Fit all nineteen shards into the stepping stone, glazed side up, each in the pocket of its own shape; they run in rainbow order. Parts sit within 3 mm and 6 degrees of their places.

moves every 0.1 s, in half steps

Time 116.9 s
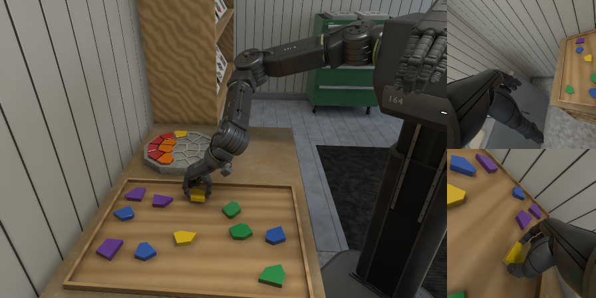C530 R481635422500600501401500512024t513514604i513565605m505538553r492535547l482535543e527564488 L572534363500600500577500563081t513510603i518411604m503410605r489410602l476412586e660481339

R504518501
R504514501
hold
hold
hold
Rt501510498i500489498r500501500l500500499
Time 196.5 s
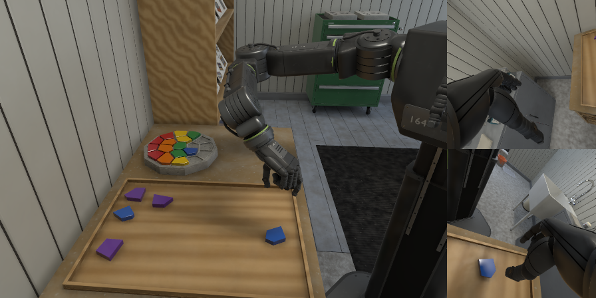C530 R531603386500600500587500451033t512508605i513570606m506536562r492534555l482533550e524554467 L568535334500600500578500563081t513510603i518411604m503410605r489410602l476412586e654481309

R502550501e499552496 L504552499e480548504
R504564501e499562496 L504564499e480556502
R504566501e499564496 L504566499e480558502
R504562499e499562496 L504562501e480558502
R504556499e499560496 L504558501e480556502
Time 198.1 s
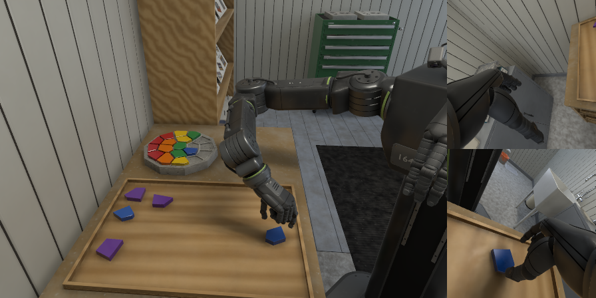C530 R531626386500600500588500452034t512507605i513571606m506536562r492534555l482533550e524579467 L568558334500600500578500563081t513510603i518411604m503410605r489410602l476412586e654505309

R502502501500466500500e486492469
R502504501500452500500e480476456
R501512502500444500500t500499500e476458449
R501520502500446500500e478452448
R501522502500460500500e484466455
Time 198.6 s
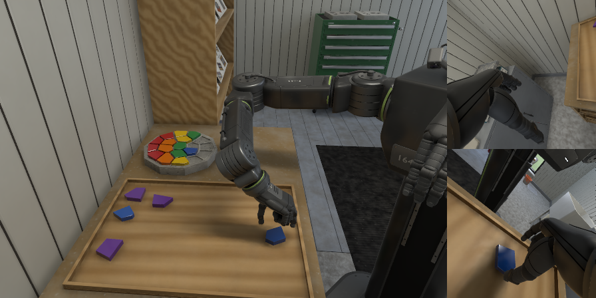C530 R530629386500600499599500485041t512503605i513576606m506536562r492534555l482533550e521573459 L568558334500600500578500563081t513510603i518411604m503410605r489410602l476412586e654506309

R501518504500474500500e491480469 Le482496501
R503514503e495490483
Re497498490
L504500499
hold
hold
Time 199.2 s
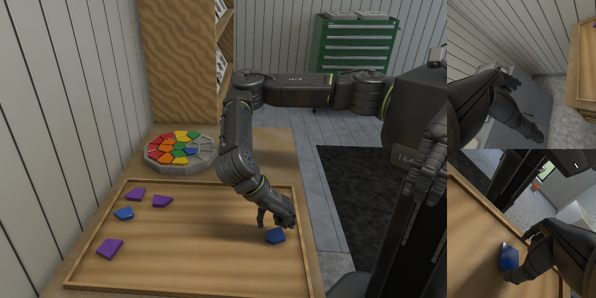C530 R530631387501600499600499493041t512503605i513576606m506536562r492534555l482533550e520570456 L568558334500600500578500563081t513510603i518411604m503410605r489410602l476412586e654505309

hold
hold
R502500499
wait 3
R502516501501500502500t500504500i500496500
R504530501e496498489
R504538501t500504500e495496485
R504532501t500503500i500496500e495494485
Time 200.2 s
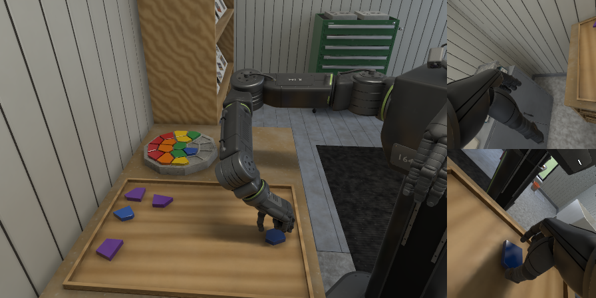C530 R530635387500600500600500492036t512506605i513572606m506536562r492534555l482533550e520570455 L568558334500600500578500563081t513510603i518411604m503410605r489410602l476412586e654506309

R504522501t500503500e495498485 Le482498503
R504512501t500503500i500496500e497494490
Rt500503500i500496500e497496490
Rt500504500i500496500
R502500499t500504500i500495500
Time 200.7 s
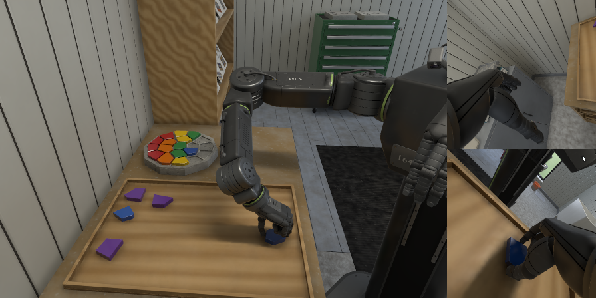C530 R530638387500600500600500493029t512510605i513567606m506536562r492534555l482533550e519568454 L568558334500600500578500563081t513510603i518411604m503410605r489410602l476412586e654506309

Rt500504500i500495500
Rt500501500i500499500
Rt500506499i500494499m500500499r500500499
Rt501511498i501489498m500500497r500500497l501500498
Rt501514498i501486497
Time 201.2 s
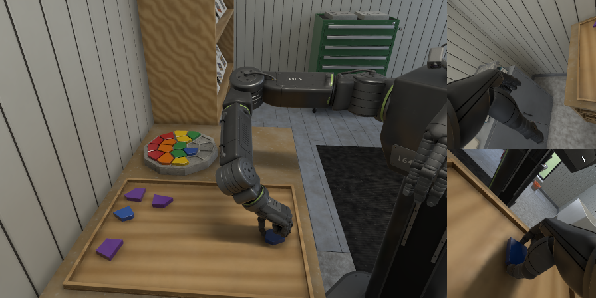C530 R530638387500600500600500493025t513512604i513564605m506537560r492534554l482533549e519568454 L568558334500600500578500563081t513510603i518411604m503410605r489410602l476412586e654506309

R504492499m500500497
R504480499t501515498i502486497m500500497r500500498l501500498e499488496
R502464506502504499500r500500498e501476502 Le480492502
R496452516502508499500m500500497r500500498l500500498e505472515
R485444534500518500500
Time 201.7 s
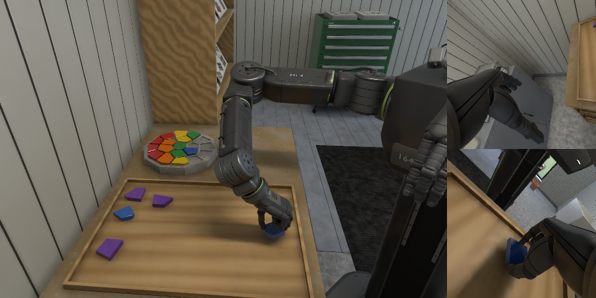C530 R529632388500600500599500490025t513513604i513563605m506537556r492534551l482533546e520565455 L568559334500600500578500563081t513510603i518411604m503410605r489410602l476412586e654505309

R472444559499528498500m500500497r500500498l500500498
R456454587499542496500
R444472611499554496500
R435488629501564496500m500501499r500501498l500501499
R431498638499568496500
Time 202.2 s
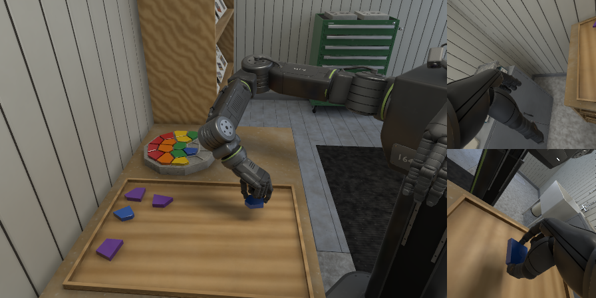C530 R520625405502600499592498461025t513513604i513563605m506537554r492534549l482533544e529565477 L568558334500600500578500563081t513510603i518411604m503410605r489410602l476412586e654505309

R428500641498570494500
R429500643498570494500
R429500643499572496500
R429500643497572497500r500501499l500501499
R429500643498570499500
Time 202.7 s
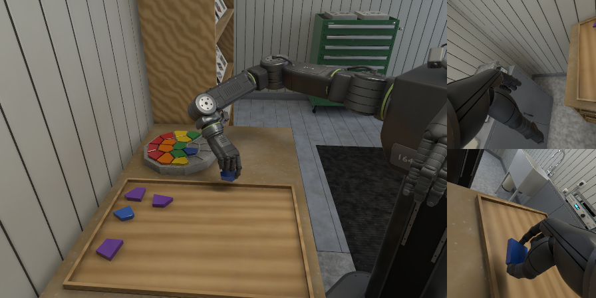C530 R502625437504600494557492418025t513513604i513563605m506538553r492535547l482535543e546570496 L568558334500600500578500563081t513510603i518411604m503410605r489410602l476412586e654506309

R429500643498570499500e542512529
R429500645498570499500e534512521
R429500643496570499500e518510511
R429500643496572499500e507504504
R429500643496572501500e493500496
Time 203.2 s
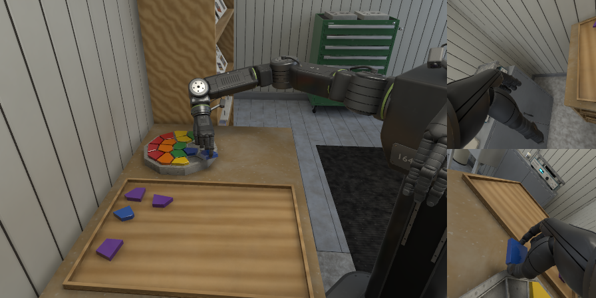C530 R487625466502599488510488401025t513513604i513563605m506538553r492535547l482535543e554572502 L568558334500600500578500563081t513510603i518411604m503410605r489410602l476412586e654505309

R433500636498568501500e479500487
R438498626499564502500
R449500606499554502500
R462504581499542502500
R477508553501528502500
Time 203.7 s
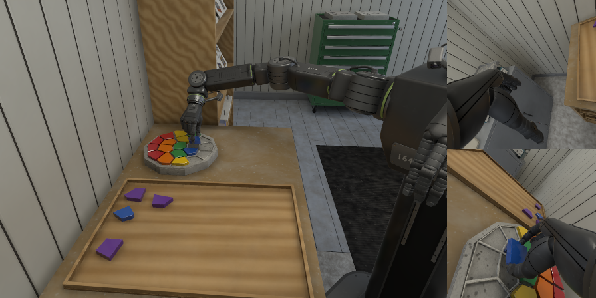C530 R475626490497599485471485405025t513513604i513563605m506538553r492535547l482535543e552572501 L568558334500600500578500563081t513510603i518411604m503410605r489410602l476412586e654505309

R489510526501516502500
R499508509
hold
hold
hold
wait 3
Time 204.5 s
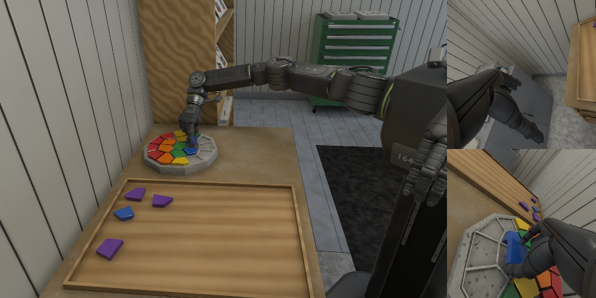C530 R473628492495599486467485407025t513513604i513563605m506538553r492535547l482535543e551572500 L568558334500600500578500563081t513510603i518411604m503410605r489410602l476412586e654505309

R508496493
hold
R509496495
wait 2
R513504496501500502500
R515510493502502506500
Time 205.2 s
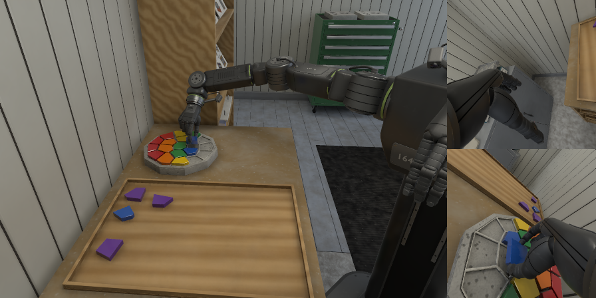C530 R473628492495599486467485407025t513513604i513563605m506538553r492535547l482535543e551572500 L568558334500600500578500563081t513510603i518411604m503410605r489410602l476412586e654505309

R515514495
R513514494
R509512495
R507508496
hold
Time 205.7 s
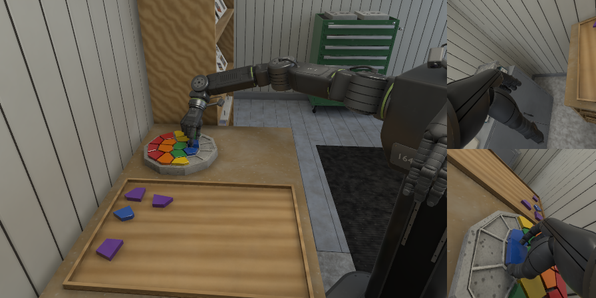C530 R474631492493599487466485407025t513513604i513563605m506538553r492535547l482535543e553573501 L568558334500600500578500563081t513510603i518411604m503410605r489410602l476412586e654505309

hold
Rt502515498i500487498r499501500
hold
hold
R509498495t500507499i501493499
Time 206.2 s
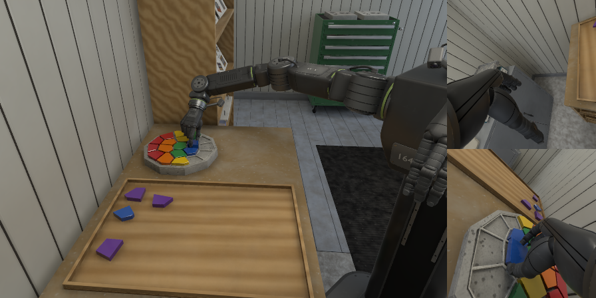C530 R474631492493599487466485407025t514513605i512564605m506538553r491536547l482535543e553573501 L568558334500600500578500563081t513510603i518411604m503410605r489410602l476412586e654505309

Rt499499500i501499500r501499500
Rt499498500i501500500
R508492498t499498500i501501500
R508484498t500498500i501502500
R507476496t500498500i500503500
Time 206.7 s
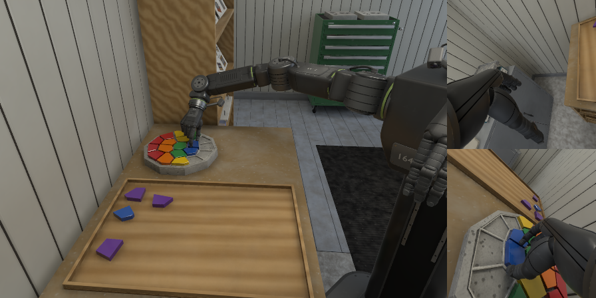C530 R474631492493599487466485407028t513511605i513565605m506538553r492535547l482535543e553573501 L568558334500600500578500563081t513510603i518411604m503410605r489410602l476412586e654505309

R503470489500506500500t500494500i500507500m500499503r499500503l500499503
R495468478501514498500t500495500m500500505r500499503
R485476459500530494500i500505500m500500505r500499506l500498505
R475488439500548492500m500500505
R462496416498566488500m500500504l500500502
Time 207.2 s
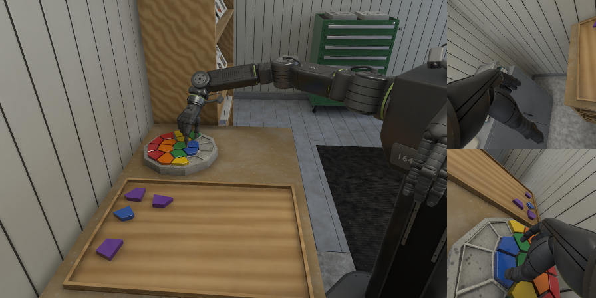C530 R471626487494599489453487413037t513505605i513573605m506537559r492534553l482533547e556572503 L568558334500600500578500563081t513510603i518411604m503410605r489410602l476412586e654505309

R452498398496580489500m500500504r500500503l501500502
R446496387494590487500l501500502
R445496381491594490500
R444496377489594491500
R443498375486594494500
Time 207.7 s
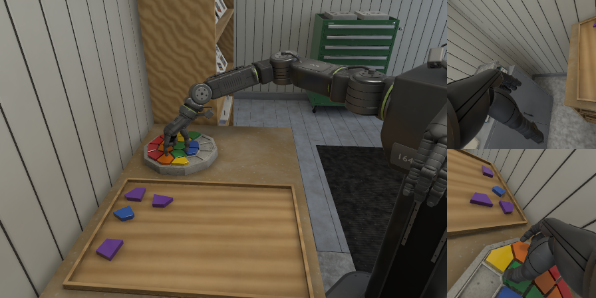C530 R461626467497599489413492451038t513505605i513573605m506537562r492534555l482533550e553568502 L568558334500600500578500563081t513510603i518411604m503410605r489410602l476412586e654505309

R443498375484594496500
R442498378484596496500
R442496380485598498500
R442496380484598503500
R442496380485598505500e397514368
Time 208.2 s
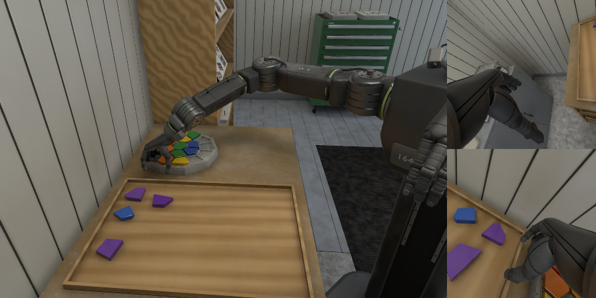C530 R448626440492598481403497523038t513505605i513573605m506537563r492534556l482533550e536570487 L568558334500600500578500563081t513510603i518411604m503410605r489410602l476412586e654505309

R444498379485598505500e400516344
R445498383485596507500e409516327
R451504387488592508500e424518312
R459514402490580507500
R469520420494564506500
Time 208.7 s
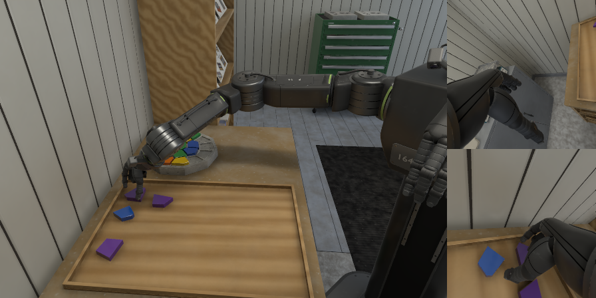C530 R435627416476595480437500578038t513505605i513573605m506537563r492534556l482533550e520572456 L568559334500600500578500563081t513510603i518411604m503410605r489410602l476412586e654505309

R484522446495544506500
R495522470499528504500
R502514487
R505506494501506502500
hold
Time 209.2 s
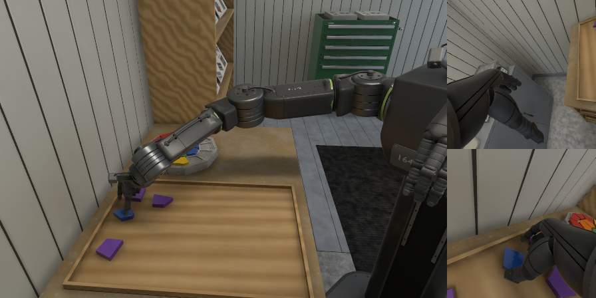C530 R432631409470594484455500589038t513505605i513573605m506537563r492534556l482533550e518575440 L568558334500600500578500563081t513510603i518411604m503410605r489410602l476412586e654506309

hold
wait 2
R507498502
R507500502t500502500i500498500
R505514503t500504500i500495500
R506528505t500504500
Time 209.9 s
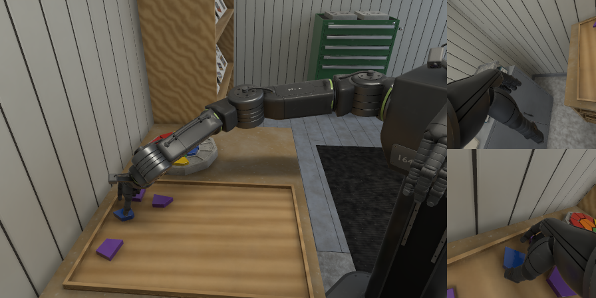C530 R432631409470594484455500589035t513506605i513571605m506537563r492534556l482533550e518576440 L568558334500600500578500563081t513510603i518411604m503410605r489410602l476412586e654506309

R506534505t500504500i500495500
R506530505t500504500i500495500
R505522503t500504500i500495500
Rt500504500i500495500
R506504500t500504500i500495500
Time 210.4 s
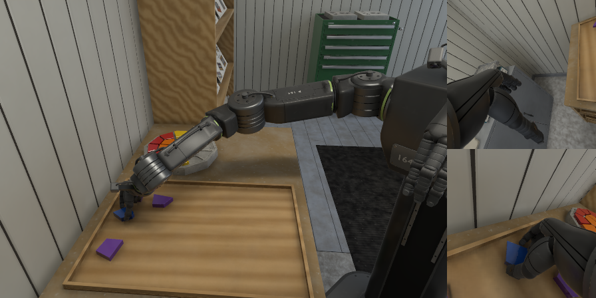C530 R432637409470594485455500589026t513512605i513564605m506537563r492534556l482533550e518579439 L568558334500600500578500563081t513510603i518411604m503410605r489410602l476412586e654506309

Rt500504500i500495500
Rt499500500i500499500
Rt500505499i500495499m500500499r500500499
Rt500510499i501489498m500500497r500500498l500500498
Rt501514498i502486497r500500497
Ri501487497m500500497
Rt500515497i501485496m500500497r500500498l501500498
Rr500500498
